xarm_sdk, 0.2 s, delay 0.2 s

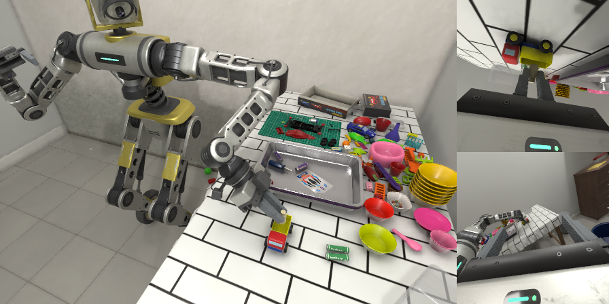R 366 -78 331, 29 95 -7, 92 -30 -24, 110. L 331 631 68, 0 76 -65, -100 0 0, 17. Camera 758 681 552, -75 -31 -59, -38 92 -1
right.set_servo_cartesian([365.6, -78.4, 331.2, -106.1, -75.4, -1.6])
right.set_gripper_position(850)
left.set_servo_cartesian([330.6, 630.7, 67.7, 179.8, 49.1, -90.4])
left.set_gripper_position(129)

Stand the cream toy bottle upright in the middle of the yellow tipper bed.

right.set_servo_cartesian([365.6, -78.3, 331.2, -106.1, -75.4, -1.6])
left.set_servo_cartesian([331.0, 635.2, 48.8, 180.0, 49.2, -90.4])
left.set_gripper_position(105)
